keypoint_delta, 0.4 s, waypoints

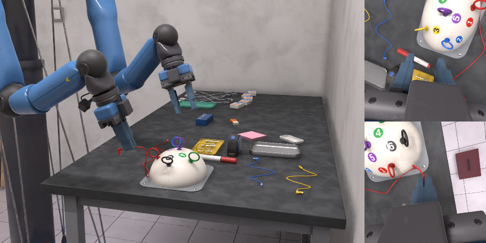R -137 326 1075, 37 93 5, -31 17 -94, 1. L 11 267 1256, 27 91 -30, -93 33 16, 38. Base. Camera 442, 0 24 97, 100 0 0

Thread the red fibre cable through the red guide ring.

R508512494510495501503499517 L500500500 B500500499
